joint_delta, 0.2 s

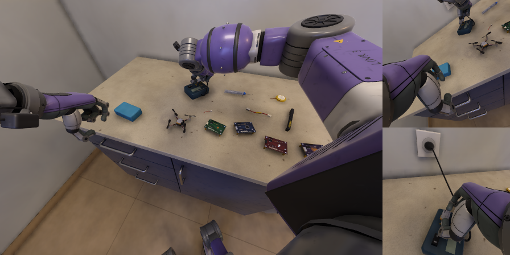R joints -53 136 74 85 51 -85 140, 661 -322 845, 39 3 -92, 10 -100 0, 11, tips 17 28 107, 18 64 108, 6 44 63, -11 43 56. L joints 119 53 -79 123 72 -66 34, 492 90 913, 0 0 -100, -78 63 0, 20, tips 17 -22 106, 17 -71 107, 6 -43 74, -10 -40 66. Torso joints 315. Camera 183 -35 1189, 55 -29 -78, -46 -89 0

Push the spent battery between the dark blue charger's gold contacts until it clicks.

R478503513489488509502489t500505497i501493498m500500500r500500500 L498500499499498502500500t500500500i500499500m499500500r500500500 T501
